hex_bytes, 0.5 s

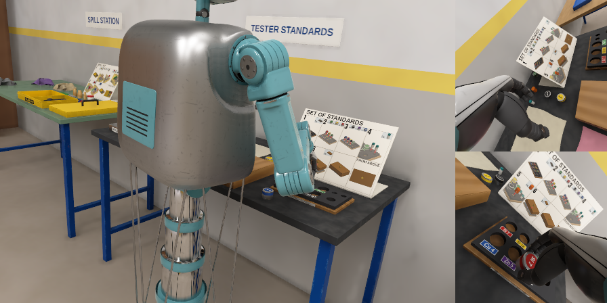R 317 470 1225, 0 100 0, 68 0 73, 33, tips 15 20 124, 21 68 125, 4 68 125. L 112 285 1615, 0 100 0, -98 0 -21, 70, tips 15 -5 125, 21 -89 125, 4 -89 125. Base. Camera 548, 2 30 95, 100 -8 0

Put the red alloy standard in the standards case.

AECB5480A800800800D05800800800800800800800800800800800800800800800460800800800800800800800800800800800800
